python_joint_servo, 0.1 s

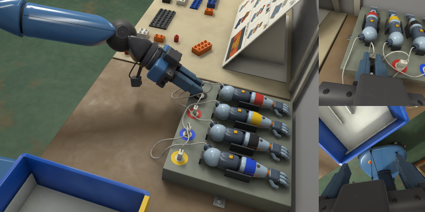R joints -36 21 95 0 -115 36, 456 57 176, 0 0 -100, 0 -100 0, 94. L joints 44 7 72 45 -25 -53, 537 564 69, 81 36 -46, 40 -92 -1, 13. Torso joints 708. Camera 822 59 576, -44 55 -71, 75 66 5
right.servo_j([-0.628, 0.362, 1.650, 0.000, -2.009, 0.628])
right.gripper.move(0.094)
left.servo_j([0.770, 0.127, 1.254, 0.791, -0.441, -0.920])
left.gripper.move(0.013)
torso.move(0.708)

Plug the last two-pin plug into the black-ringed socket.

right.servo_j([-0.630, 0.371, 1.636, -0.001, -2.008, 0.629])
left.servo_j([0.768, 0.143, 1.211, 0.776, -0.442, -0.910])
left.gripper.move(0.000)
torso.move(0.707)
